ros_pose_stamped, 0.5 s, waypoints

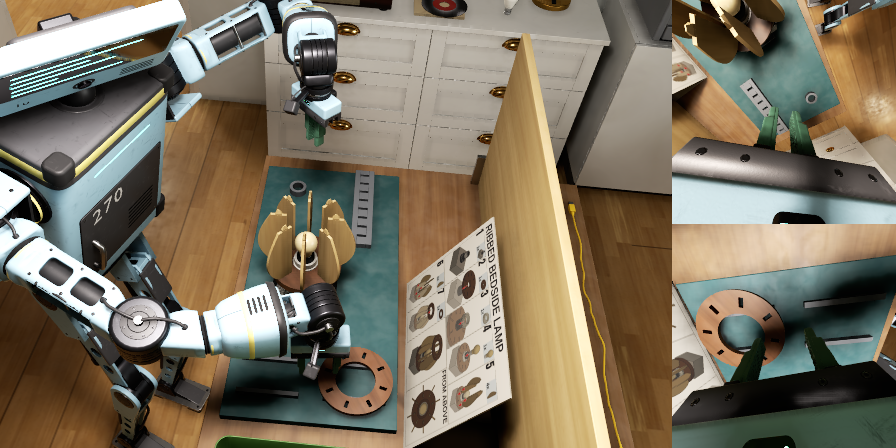R 593 -89 97, -1 2 -100, -89 -46 0, 56. L 383 308 314, 0 0 -100, -91 41 0, 17. Base. Camera 860 -719 1282, -25 62 -74, 91 42 5
right_pose: {position: {x: 0.5928, y: -0.0893, z: 0.0965}, orientation: {x: -0.855, y: 0.519, z: 0.007, w: 0.005}}
right_gripper: {position: 0.0557}
left_pose: {position: {x: 0.3833, y: 0.3083, z: 0.3142}, orientation: {x: -0.544, y: 0.839, z: 0.001, w: 0.000}}
left_gripper: {position: 0.0174}
base: {forward: 0.0000, left: 0.0000, turn_left: 0.000}

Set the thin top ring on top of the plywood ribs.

right_pose: {position: {x: 0.6088, y: -0.0740, z: 0.0594}, orientation: {x: -0.859, y: 0.512, z: 0.003, w: 0.006}}
left_pose: {position: {x: 0.3455, y: 0.3568, z: 0.3147}, orientation: {x: -0.544, y: 0.839, z: 0.003, w: -0.002}}
base: {forward: 0.0001, left: 0.0001, turn_left: 0.000}
